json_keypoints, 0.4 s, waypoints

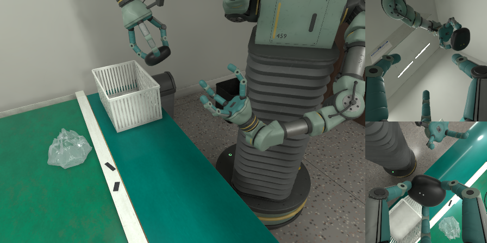R 418 -423 348, 3 45 -89, 87 -45 -19, 67, tips 0 -42 146, 37 21 146, -36 19 146. L 488 -225 292, 10 -66 75, -69 -58 -43, 115, tips 0 66 146, 57 -33 147, -57 -33 147. Camera 1107 -109 625, -76 -26 -59, -30 95 -3
{"right": {"points": [414.1, -477.0, 454.7, 380.1, -403.3, 356.2, 455.9, -442.2, 339.2], "thumb": [0.0, -41.6, 145.9], "index": [36.6, 21.0, 146.2], "middle": [-35.8, 18.9, 146.2]}, "left": {"points": [476.0, -146.3, 202.4, 440.8, -264.7, 263.4, 534.3, -185.5, 320.9], "thumb": [0.0, 65.8, 146.4], "index": [56.7, -32.9, 146.5], "middle": [-56.9, -32.9, 146.7]}}

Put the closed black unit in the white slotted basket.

{"right": {"points": [353.3, -550.3, 436.0, 333.3, -495.6, 325.0, 386.1, -544.1, 315.2], "thumb": [0.0, -21.8, 140.9], "index": [10.8, 7.6, 137.3], "middle": [-7.9, 4.1, 136.1]}, "left": {"points": [475.3, -140.6, 193.1, 439.7, -259.2, 254.0, 533.6, -179.7, 311.8], "thumb": [0.0, 65.7, 147.0], "index": [56.8, -32.7, 146.4], "middle": [-57.2, -33.3, 146.7]}}
